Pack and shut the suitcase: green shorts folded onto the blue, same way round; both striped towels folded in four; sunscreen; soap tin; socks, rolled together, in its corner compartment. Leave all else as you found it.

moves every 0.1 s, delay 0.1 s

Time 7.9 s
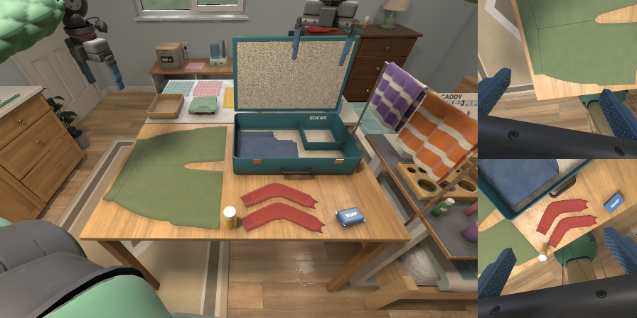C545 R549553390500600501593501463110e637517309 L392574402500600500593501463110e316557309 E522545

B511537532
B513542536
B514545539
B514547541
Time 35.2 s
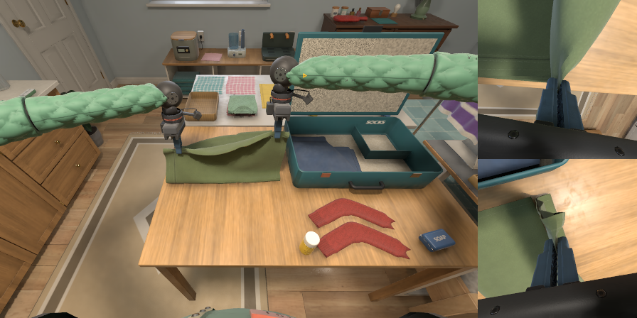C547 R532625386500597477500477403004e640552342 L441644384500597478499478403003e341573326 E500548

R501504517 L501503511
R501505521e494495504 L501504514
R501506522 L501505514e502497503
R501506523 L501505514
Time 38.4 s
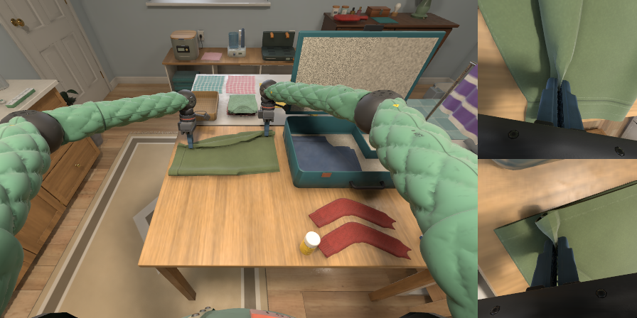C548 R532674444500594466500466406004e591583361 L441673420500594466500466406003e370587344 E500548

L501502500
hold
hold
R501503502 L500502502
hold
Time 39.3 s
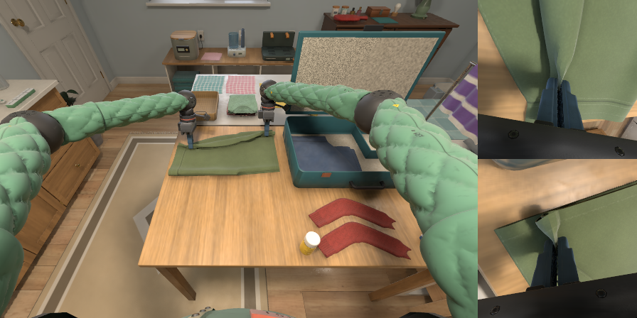C548 R532674444500594466500466406004e591583361 L441674420500594466500466406003e370588345 E500548

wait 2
R500503504502500500506 L501502503502500500510
R500504505505500500519 L501502505505500500520
R501503506506500500500 L501502506506500500500
R501503507506500500529 L502502506506500500527
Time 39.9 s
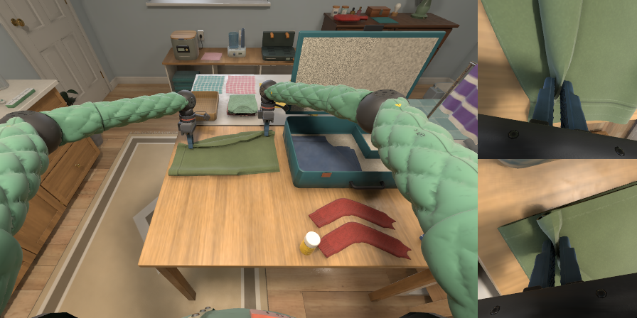C548 R532674445500596471499471404019e592583361 L441674421500596471500471404020e369587344 E500548

R500503508507500500500 L502503508507500500500
R501503509508500500513 L501503509507500500514
R502503510508500500500 L501503509508500500500
R501503511507500500500 L501502510508500500500
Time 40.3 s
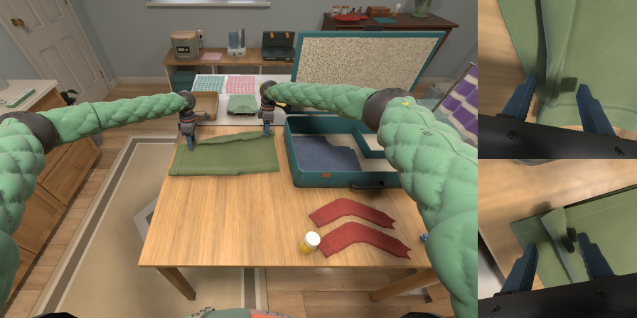C548 R532675448500598481499481402050e595581361 L441674424500598481500481402050e367587343 E500548

R500502513506500501500e507490500 L500502513506500500500
R501502515505499500500 L501502515505500500500
R501503516504500500500 L501502516504500500500
R500503518505500500500 L501502518505500500500
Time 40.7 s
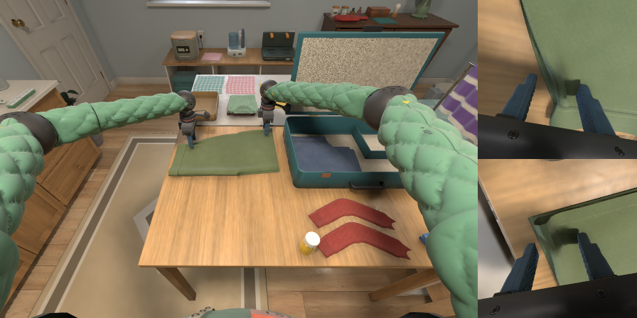C548 R532675453500599490500490401050e595580361 L441675430500600490500490400050e367587343 E500548

R501502518505500500500 L501501519505500500500
R501501516505500500500 L501501517505500500500
R501502513504500500500 L501501515504500500500
R501501511504500500500 L501500512504500500500
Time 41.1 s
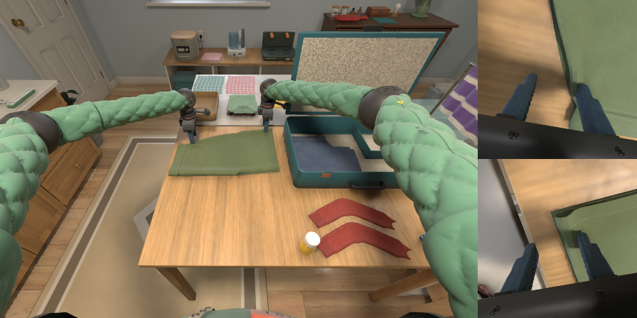C548 R532675460500600497500497400050e592581362 L441675437501600497500497400050e369588344 E500548

R500500508 L501499510e496492500
R500498506 L501497507
R500495505 L501494506
R500492505 L500492506
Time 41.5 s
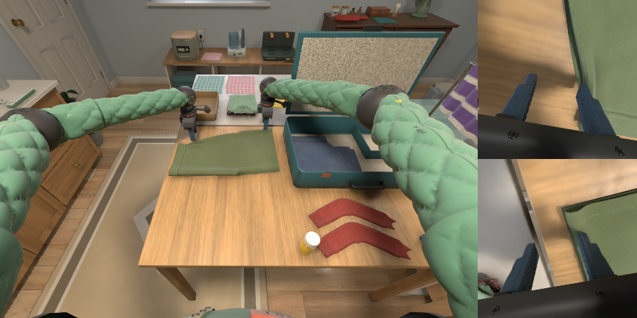C548 R532673463500600500500500400050e591580362 L441673440501600500500500400050e370586345 E500548

R500489504 L501489506
R499488503 L501488505
R499487503 L501487504
R499487503 L500486503
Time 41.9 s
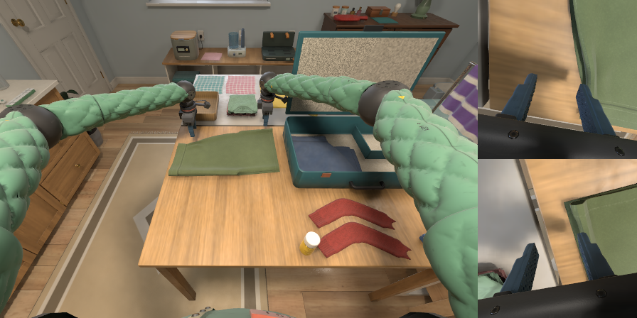C548 R531668464500600500500500400050e591578362 L441668442501600500500500400050e370584346 E500548

R500488502 L501488502
R500491502 L501490502
R500495502 L501495502
hold
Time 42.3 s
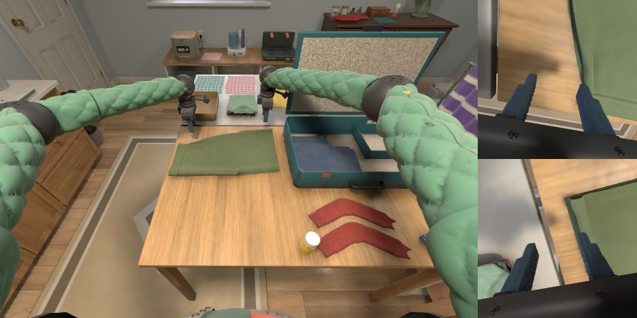C548 R531662464500600500500500400050e592574363 L441662443501600500500500400050e370582346 E500548

L501502501
hold
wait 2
R499501500500497500500 L503501497500497501500
R496500498500495500503 L506500493500495501503
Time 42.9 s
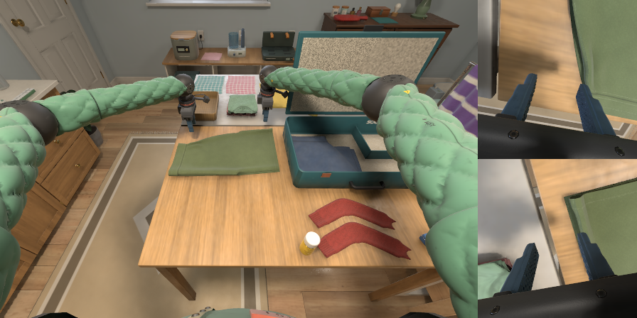C548 R531662464500600500500500400050e592574363 L441662443501600500500500400050e369582346 E500548

R494500497500493500500 L508499491500493500500e490492496
R494500496500492500505 L509499490500492500504
R493500495500491501500 L510499489500491500500
R492500495500490501500 L510500487500490500503
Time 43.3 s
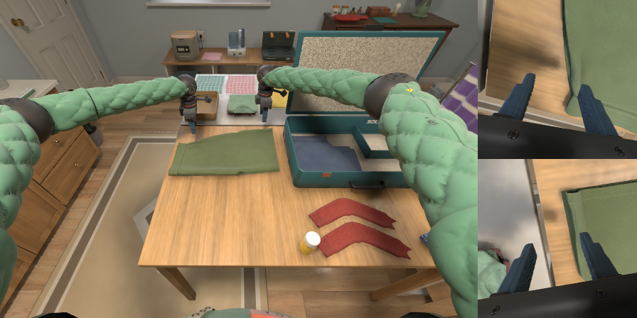C548 R528660462500600500512500401055e593573363 L445660438500600501511501401054e368580345 E500548

R491501495500489500500 L511500486499490500500
R490501494500489500505 L512500485499489500500
R490501494499488500500 L513500485500488500500
R489501494499487500500 L514500484500487500505
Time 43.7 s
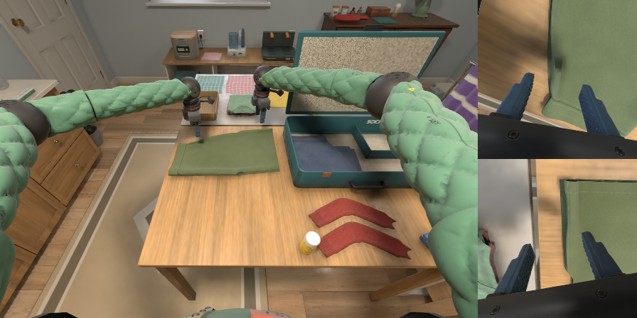C548 R523660459500600500528500404060e594572363 L449659431500600500528500404057e366580344 E500548

R488501493500487500500 L515501483499486500500
R488501493500486500505 L516501482499486500503
R487501493500486500500 L516501482500486500500e493496496
R486502493500486500504 L516502482500486500503
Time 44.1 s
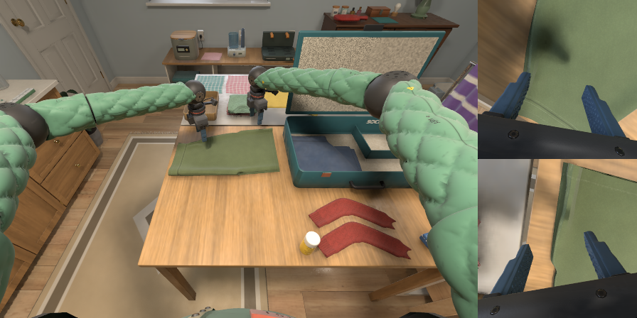C548 R517659455500600500548500412065e593572363 L456659423500600500548500412065e365581343 E500548

R486502493500485500500 L517502482500485500500
R485502492499484501500 L517502482499485499500
R485502492499484501500 L518502481499484499500
R484503492500483500500 L519502481500483500500
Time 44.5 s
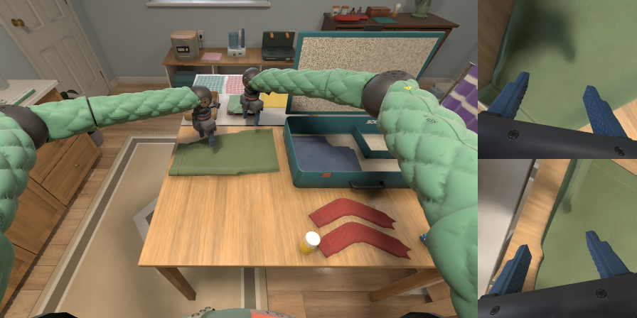C548 R511659451500600500567500425069e591572363 L463659415501600500566500425068e365582343 E500548

R482504492500482500500e497492502 L521503480500483500500
R481505492500483500500 L523504479499483500500
R480506492500483500500 L524506478499483500500
R479507491500482500500 L525508478500482500500e505504502
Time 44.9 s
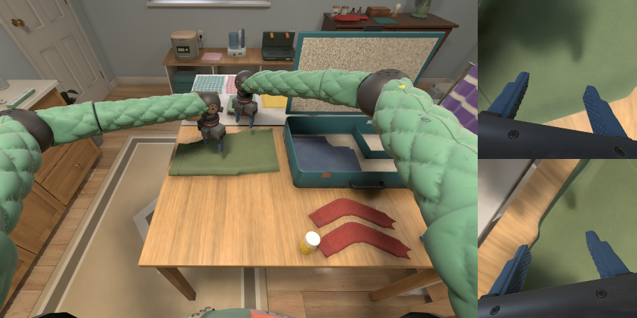C548 R503660447500600500584500445069e588571364 L472660405500600500584500445068e366585343 E500548

R479509492500483500500 L523509479500482500500
R481510493500484500500 L522509481500483500500
R483511493499484500500 L521510482499484500500
R484511494499484501500 L519511484499484500500
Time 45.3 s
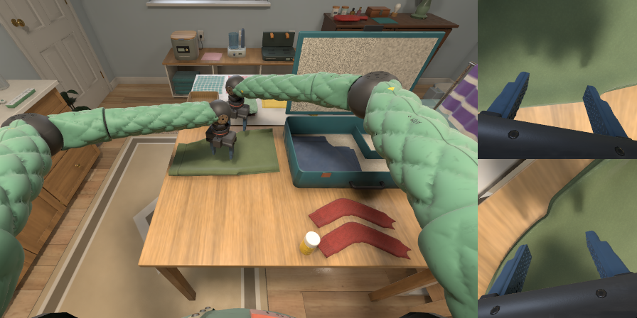C548 R494663443500600500595500469069e583573365 L482663396500600501595500469068e370589344 E500548

R488512496500485501500 L514512488500485500500
R491512497500485500500 L512512492500486500500
R494511498500486500500 L508511495500487500500
R497512500500489500500 L504512498500489500500
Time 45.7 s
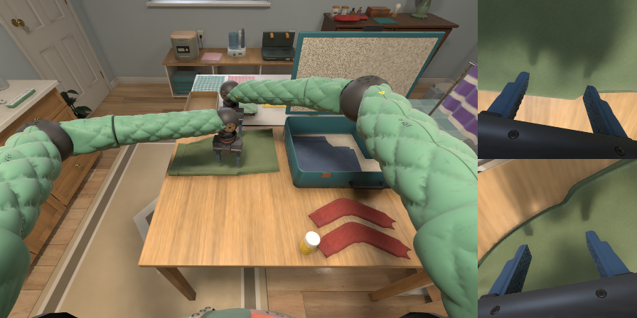C548 R488668441500600500600500492069e579576365 L487667391500600500600500491068e373595344 E500548

R500514501500494500500 L502514500500494500500e499502499
R500516501 L502516501
R501517502 L501516501
R501517502 L501517501
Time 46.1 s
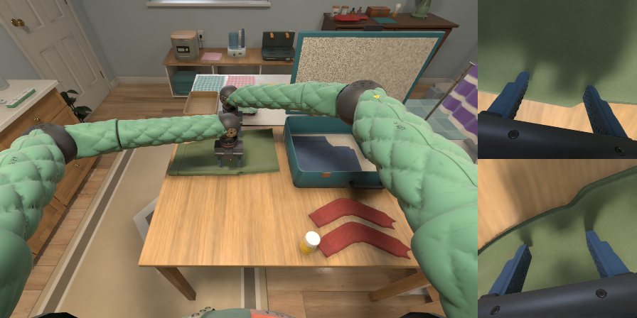C548 R488673441500600500600500500069e578579365 L488672390500600500600500499068e375597344 E500548

R501516501 L501516501
R501514501 L501514501
R501509501 L500509501
hold
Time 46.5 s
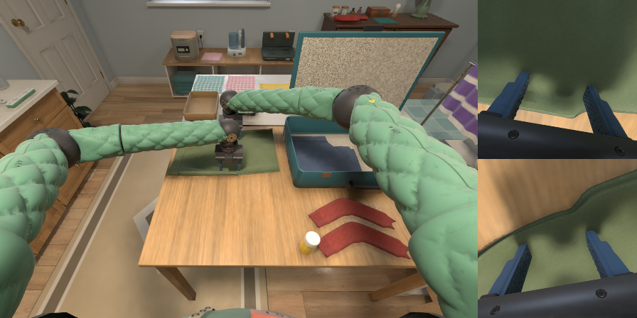C547 R488677441500600500600500500069e576582365 L488677391500600500600500499068e376600344 E500548

hold
hold
R501507501499500500492 L501505501499500500493
hold
R501507501500500500500
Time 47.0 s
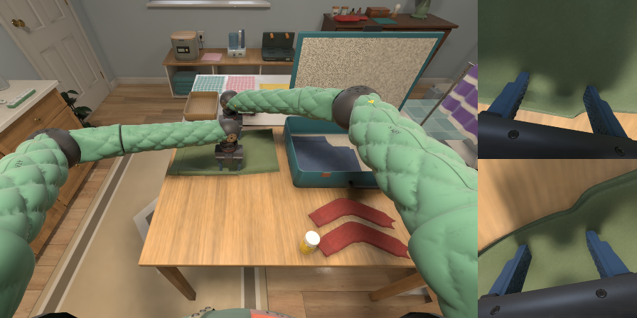C547 R488677441500600500600500500069e576582365 L488677391500600500600500499068e376601344 E500548

hold
R501507500500500500493 L501505501500500500493
hold
hold
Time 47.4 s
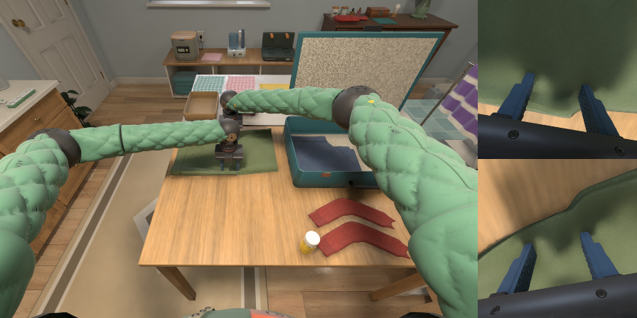C547 R488677441500600500600500500055e576582365 L488677391500600500600500499056e376601344 E500548

hold
R501507501499500500493 L500505500500500500493
hold
hold
hold
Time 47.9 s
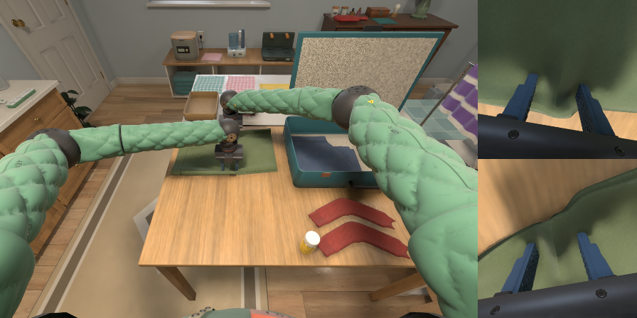C547 R488677441500600500600500500049e576582365 L488677391500600500600500499049e376601344 E500548

R501507501500500500493 L501505500500500500493
hold
hold
hold
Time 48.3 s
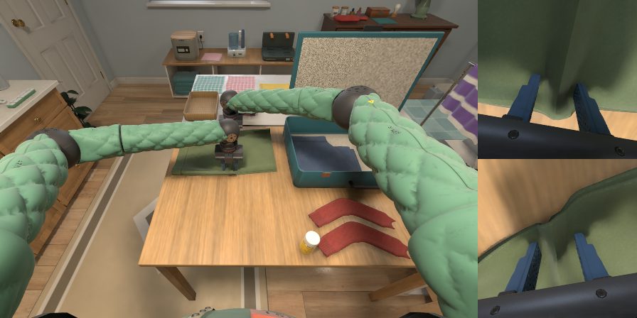C547 R488677441500600500600500499043e576582365 L488677391500600501600500499043e375601344 E500548

R501507500500500500493 L501505500499500500493
hold
hold
hold
R501508501500500500492 L501505501500500500493
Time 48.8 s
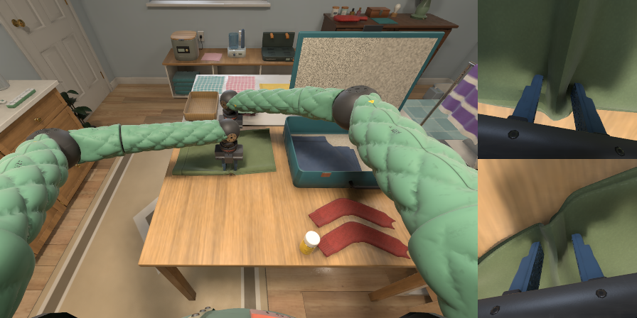C547 R488677441500600500600500500037e576582365 L488677391501600500600499499036e376601344 E500548

hold
hold
hold
R501508500499500500493 L500505500499500500493
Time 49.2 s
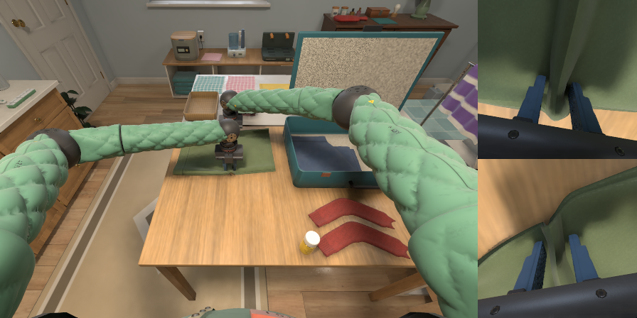C547 R488677442500600501600500500030e576582365 L488677391501600501600499499030e376601344 E500548

hold
hold
hold
R500508501500500500493 L501505500500500501493
hold
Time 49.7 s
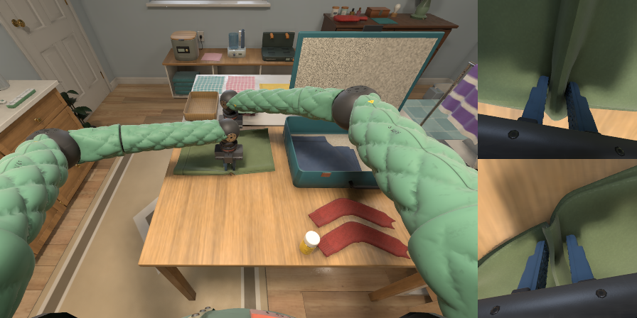C547 R488677441500600500600500500024e576582365 L488677391501600500600499499024e375601344 E500548

hold
hold
R501508500500500500492 L501505500500500500492
hold
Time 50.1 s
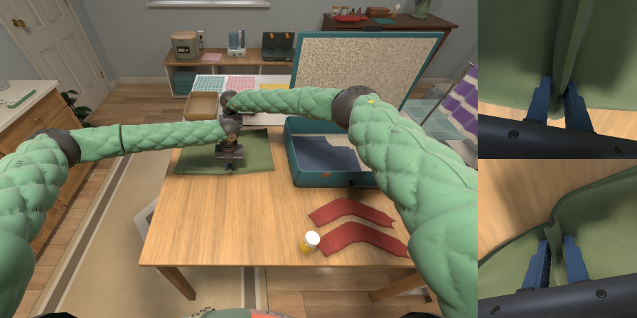C547 R488677442500600500600500500013e576582365 L488677391500600501600500499013e376601344 E500548

L500506500499500500500
hold
hold
hold
R501502501 L501502501
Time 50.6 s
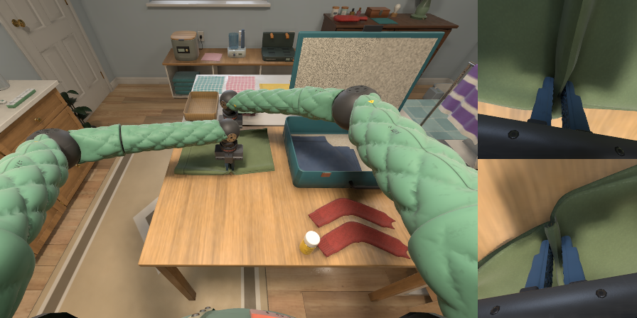C547 R488677441500600500600500500013e576582365 L488677391501600500600499499012e376601344 E500548

hold
L501503501500500500500
hold
hold
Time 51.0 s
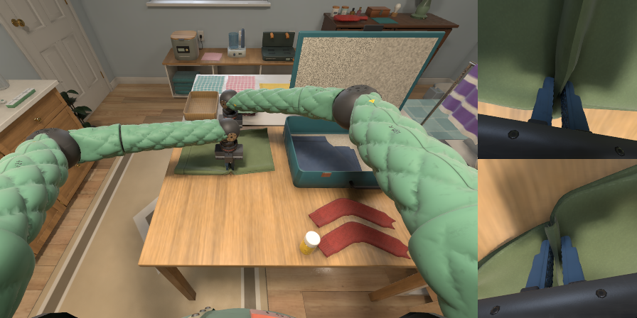C547 R488677441500600500600500500012e576582365 L488677391501600500600499500011e376600344 E500548

R501503502500500500494 L501503500500500500494
R501503502500500500494 L501503500500500500494
R501503501500500500495 L501503501500500500494
R501503501500500500495
hold
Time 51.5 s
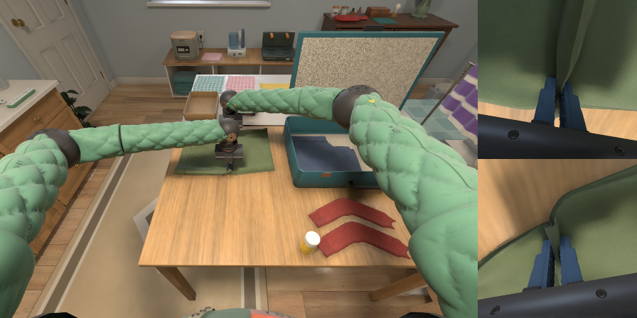C547 R488677441500600500600500500009e576582365 L488677391501600500600499500007e375601344 E500548

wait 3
R500496501 L500495500
R500488501 L500488500
R501482502 L501482501
R501480502 L501480501
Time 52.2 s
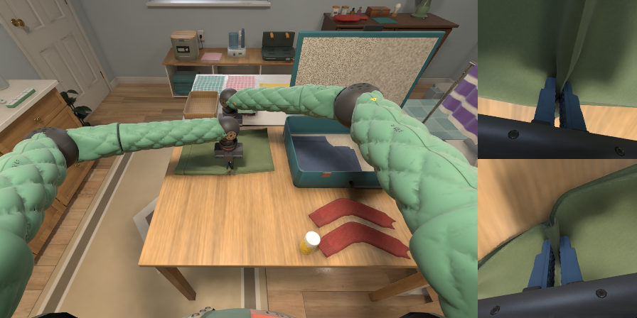C548 R488674441500600500600500500009e577580365 L488674391501600500600499500007e375599343 E500548

R501478502 L501478500
R501477501 L500478500e494484502
R500477501 L501477501
R500477502 L501477500
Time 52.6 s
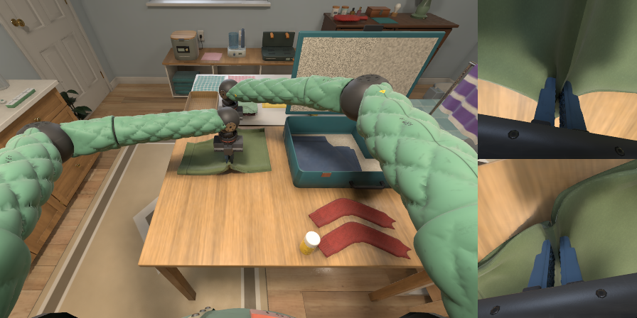C548 R488664441500600500600500500009e580574365 L488664390501600501600499500007e373595344 E500548

R501478501 L501478500
R501479501 L501479501
R501482502 L501482501
R501485502 L501485500
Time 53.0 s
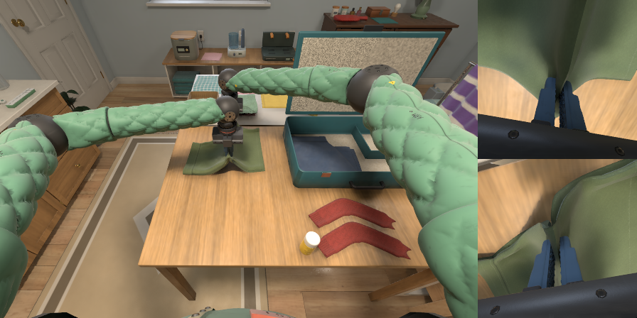C548 R488654441500600501600500500009e582569366 L488654390501600501600499500007e372590345 E500548

R501492501 L501492500
hold
R500502502
hold
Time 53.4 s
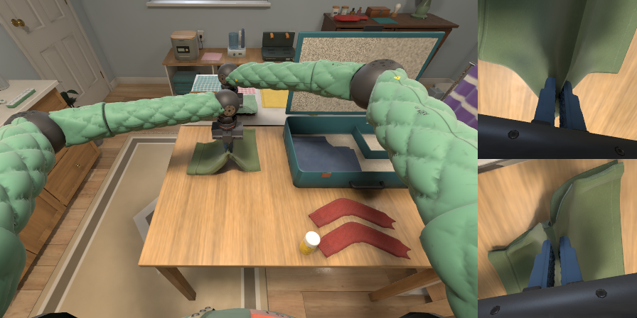C548 R488649441500600500600500500009e583566366 L488649390501600501600499500007e372588346 E500548

L501501501
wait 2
L501502501
R501500502 L501500501
R501492502 L501492501e498489502
R501483501 L501483501499500501500
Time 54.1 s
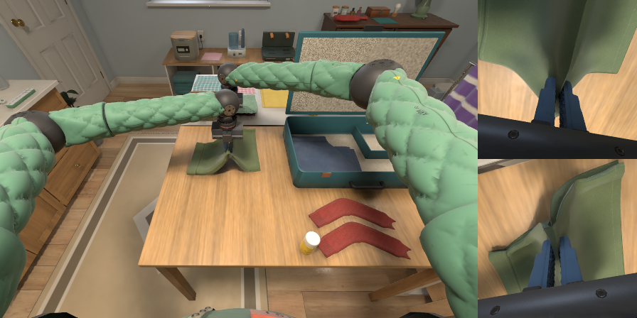C548 R488649441500600500600500500009e582566366 L488649390501600500600499500007e372588346 E500548

R502478501 L501478500
R502477501 L502476500
R502475501500501501500 L501474501500501500500
R503473501 L501474501
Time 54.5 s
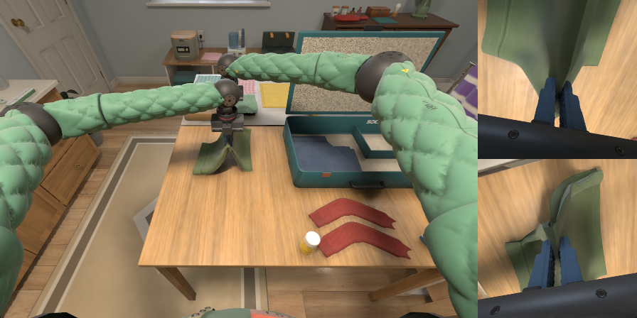C548 R488639440500600500600500500009e584561366 L488639390500600500600500500007e372583347 E500548

R504473501499502500500 L502474501499501500500
R504472502 L502472501499502501500
R505471502500502500500e509475498 L502471501500502501500e498479503
R506470501500503500500 L502470501500502500500e497478502
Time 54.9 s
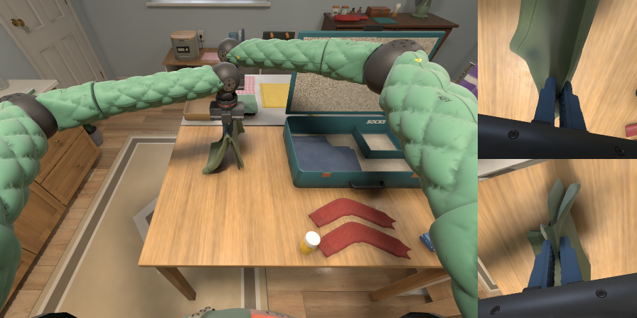C548 R489626440500600500600500498009e587555366 L488627390500600500600500497007e372577348 E500548

R507469501500503500500 L502469501500503500500
R508470501500503500500 L503469501499504500500
R510469502500504500500 L504469501499504500500
R513468502500506500500 L504468502500505500500
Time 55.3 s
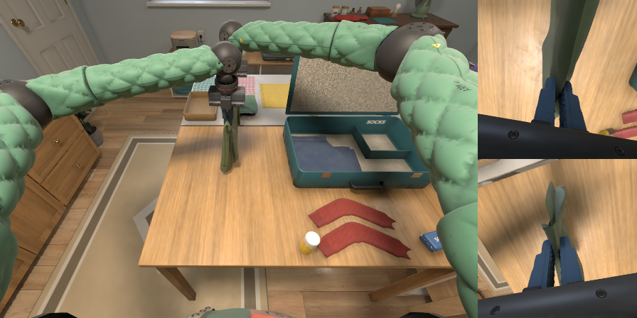C548 R492613440500600501600500494009e590547365 L488613390500600500600500493007e372570350 E500548

R517471501499507500500 L505470502500507500500
R520474500499509500500 L506474502499509500500
R526477501500511500500 L508476504500511500500e505481504
R531479501500512500500 L510479505500512501500
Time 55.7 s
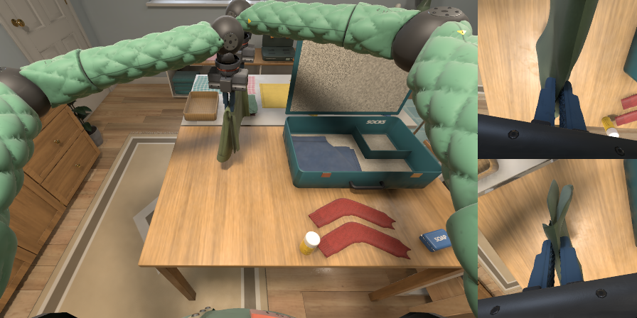C548 R499599440500600500599500483009e596540363 L490599391500600500598500483007e374564351 E500548

R533482500500513500500 L511482505500513501500
R534484499500514500500 L512483506500514500500
R535486498499514500500 L512486507499514500500
R537487498499515500500e531485484 L513487508499514500500
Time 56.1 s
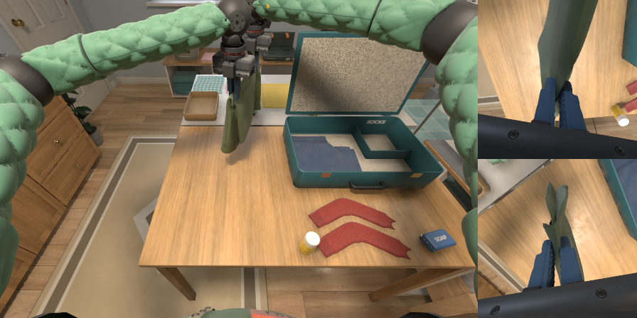C548 R512590439500600501593501464009e606535359 L494590392500600500593500464007e378558354 E500548

R537488498500515500500 L515488509500514500500
R535489497500514500500 L514488510500514500500
R522494498500509500500 L510493506500509500500
R507499501 L503500502500503500500
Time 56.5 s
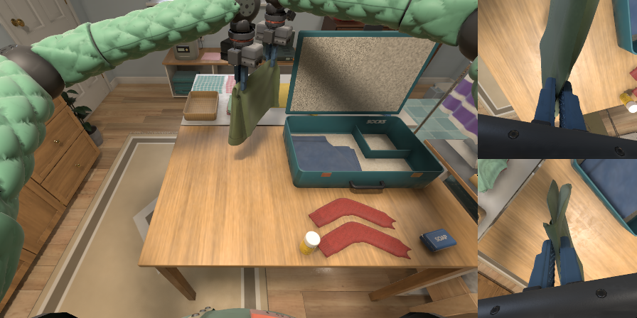C548 R528584438500600501583501445009e618531353 L500583396500600500583500445007e385555357 E500548

hold
hold
L500501501
hold
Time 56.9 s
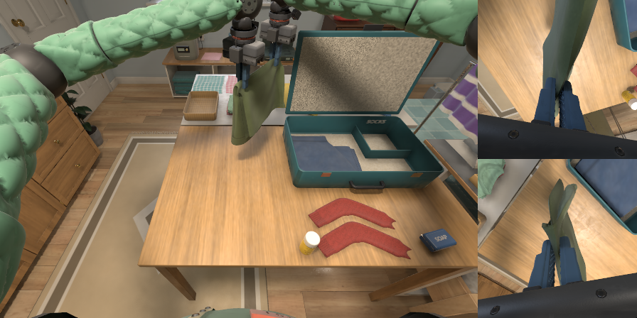C548 R529583437500600501582501443009e619531352 L500583396500600500582500443007e385555357 E500548

hold
R500500502
hold
R500501501
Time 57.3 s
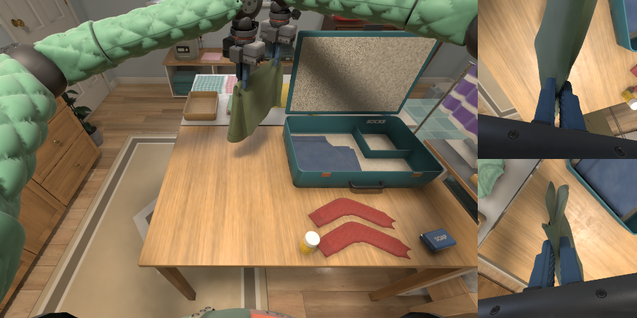C548 R529583437500600501582501443009e619531352 L501583396500600500582500443007e385555357 E500548

L500501501
hold
hold
hold
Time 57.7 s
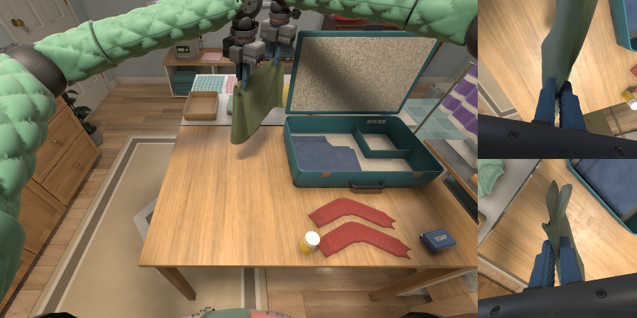C548 R529583437500600501582501443009e619531352 L500583396500600500582500443007e385555357 E500548

hold
hold
R516499499499507500500 L507498506500507500500
R532497497499513500500 L514496511500513500500
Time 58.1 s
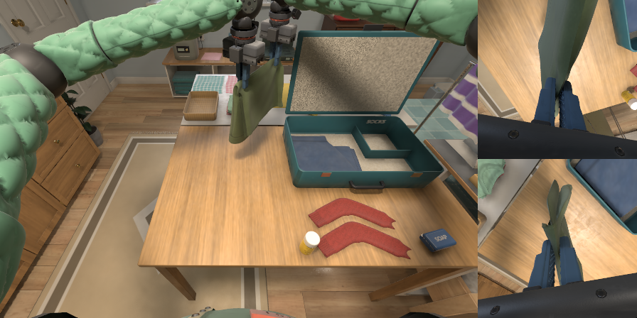C548 R529583437500600501582501443009e619531352 L501583396500600500582500443007e385555357 E500548

R541497495500516500500 L520497513500515500500e518491507
R540499494500516500500 L521499512500516500500e520489507
R540500495500516500500e531494478 L521500514500516500500
R538503495499515500500 L521502515500515500500
